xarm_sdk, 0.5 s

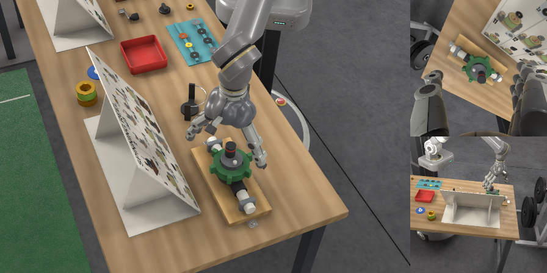R 716 -8 187, 0 0 -100, -45 -89 0, 152, tips 0 -92 176, 30 90 178, 0 90 178, -30 90 178. Camera 1629 29 1272, -65 -7 -76, -14 99 3
arm.set_servo_cartesian([716.4, -7.6, 186.6, -180.0, 0.3, -26.8])
arm.set_gripper_position(850)
arm.move_thumb(0.0, -92.4, 176.0)
arm.move_index(30.3, 90.2, 178.2)
arm.move_middle(0.0, 90.2, 178.2)
arm.move_ring(-30.3, 90.2, 178.2)

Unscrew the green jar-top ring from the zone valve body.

arm.set_servo_cartesian([708.0, -3.2, 170.0, -180.0, 0.3, -47.3])
arm.set_gripper_position(767)
arm.move_thumb(0.0, -82.7, 176.3)
arm.move_index(30.3, 81.6, 178.5)
arm.move_middle(0.0, 81.6, 178.5)
arm.move_ring(-30.3, 81.6, 178.5)
